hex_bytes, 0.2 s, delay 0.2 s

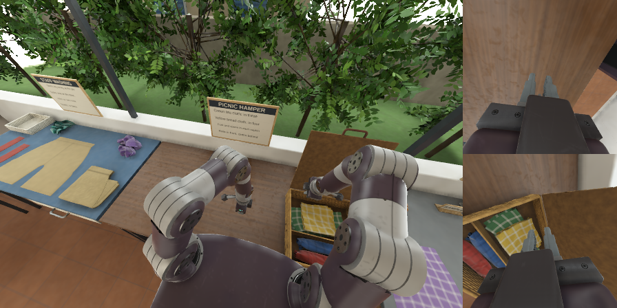R 391 715 388, 13 91 39, 28 -41 87, 20. L 53 809 327, 0 100 0, -24 0 -97, 20. Base. Head 15 48. Camera 958, 0 75 67, 100 0 0

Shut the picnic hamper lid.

6D9B2060D64587A7FCCA7800800800800800800C8B800800800800800
